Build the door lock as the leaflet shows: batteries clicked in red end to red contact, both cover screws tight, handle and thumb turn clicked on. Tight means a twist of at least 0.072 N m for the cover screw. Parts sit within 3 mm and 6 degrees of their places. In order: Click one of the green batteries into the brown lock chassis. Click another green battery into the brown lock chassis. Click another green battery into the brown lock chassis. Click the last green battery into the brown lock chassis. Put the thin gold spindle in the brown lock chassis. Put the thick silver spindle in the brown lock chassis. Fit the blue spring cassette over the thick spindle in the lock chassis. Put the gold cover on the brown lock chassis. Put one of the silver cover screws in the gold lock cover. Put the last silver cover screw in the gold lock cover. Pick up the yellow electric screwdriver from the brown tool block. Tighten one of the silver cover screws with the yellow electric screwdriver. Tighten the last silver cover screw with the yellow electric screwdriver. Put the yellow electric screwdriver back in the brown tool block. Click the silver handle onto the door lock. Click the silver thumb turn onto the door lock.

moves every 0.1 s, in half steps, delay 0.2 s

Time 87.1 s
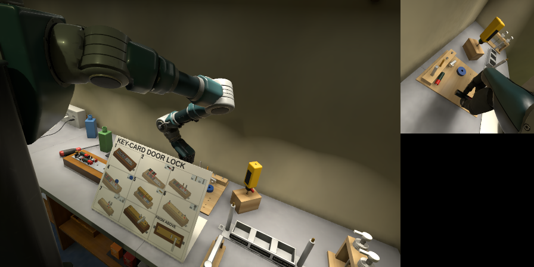C525 R493627444500600500592500461002t515534624i516558625m507544565r490541558l479540552e517536405

R429432539500470500500
R420440536500470500500r499501499l500501499
R413448534500468500500
R407460531500468500500
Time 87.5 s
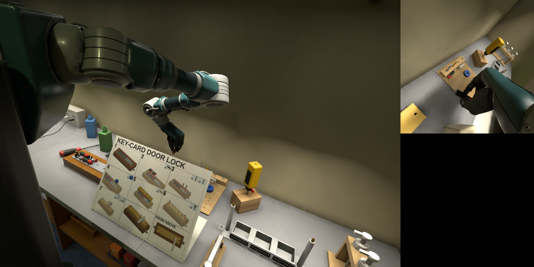C525 R478612453500600500598500483003t515534624i516558625m507545563r490542557l478541551e512534412

R401472526500468500500e448494551
R396482521500470500500e435480560
R396490519500470500500e430488555
R395496515500470502500e430502544
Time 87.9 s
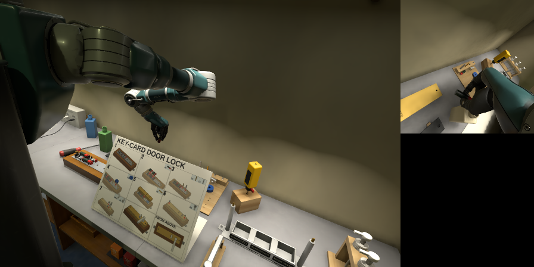C525 R456606459500600500600500507003t515534624i516558625m507545563r490543556l478542551e500532424

R394498513500472502500
R396498513500472500500
R394500513502470500500
R394502513502470502500
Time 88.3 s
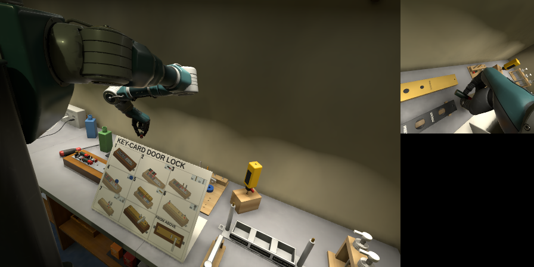C525 R437605463500600500597500526003t515534624i516558625m507545563r490543556l478542551e488533431

R394504511500470502500
R395512505500470500500
R398520500502470500500
R400530494502470502500
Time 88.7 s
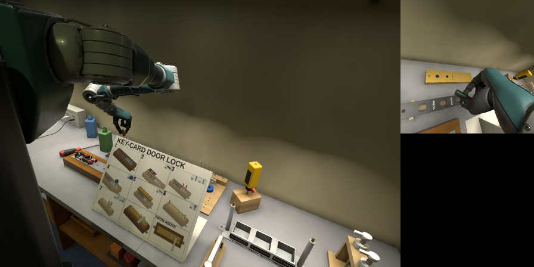C525 R414606466500600500588500547002t515534624i516558625m507545563r490543556l478542551e470534437

R403536487500468502500
R406544482500468500500
R409550477502470500500
R412556475502472502500
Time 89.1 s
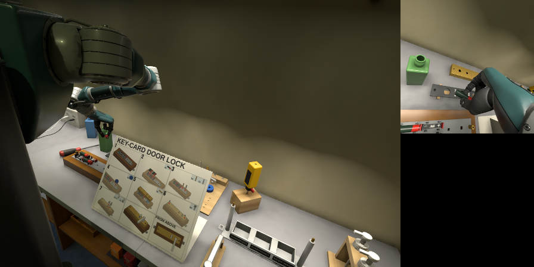C525 R392614465500600500575500566002t515534624i516558625m507545563r490543556l478542551e452538439

R416556474500472502500
R424552474500472502500
R433544476502476502500e448540471
R451534482502482500500e469544470
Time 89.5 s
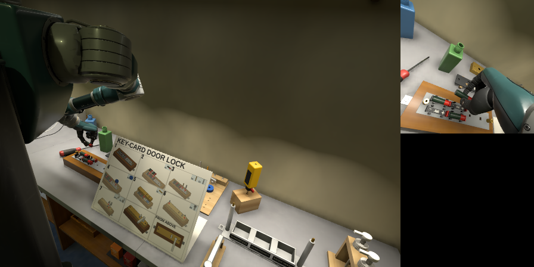C525 R373626460500600500559500581002t515534624i516558625m507545563r490543556l478542551e436544435

R466524487500488500500e482538475
R484512493e493520485
hold
hold
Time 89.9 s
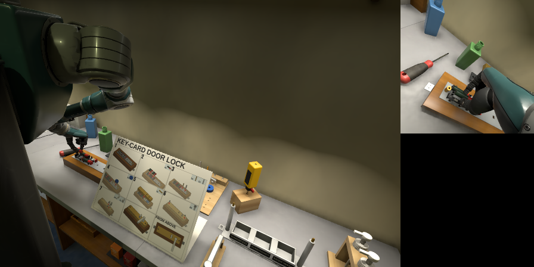C525 R363633457500600500549500587002t515534624i516558625m507545563r490543556l478542551e428552429

hold
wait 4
R502502498
R502506498
R502510498500498502500e505514495
